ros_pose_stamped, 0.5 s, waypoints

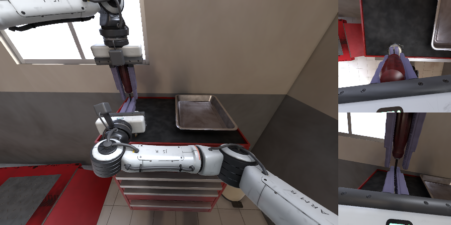R 559 162 178, 99 11 -1, 11 -99 0, 4. L 541 159 212, 10 2 -99, 17 -99 0, 33. Camera 159 2 393, 83 2 -56, 2 -100 0
right_pose: {position: {x: 0.5594, y: 0.1616, z: 0.1783}, orientation: {x: -0.709, y: -0.038, z: -0.704, w: 0.038}}
right_gripper: {position: 0.0041}
left_pose: {position: {x: 0.5407, y: 0.1591, z: 0.2117}, orientation: {x: -0.995, y: -0.085, z: -0.053, w: 0.005}}
left_gripper: {position: 0.0327}

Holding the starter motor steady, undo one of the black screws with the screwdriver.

right_pose: {position: {x: 0.5593, y: 0.1616, z: 0.1777}, orientation: {x: -0.709, y: -0.038, z: -0.703, w: 0.038}}
right_gripper: {position: 0.0000}
left_pose: {position: {x: 0.5410, y: 0.1592, z: 0.2155}, orientation: {x: -0.992, y: -0.117, z: -0.051, w: 0.005}}
left_gripper: {position: 0.0557}
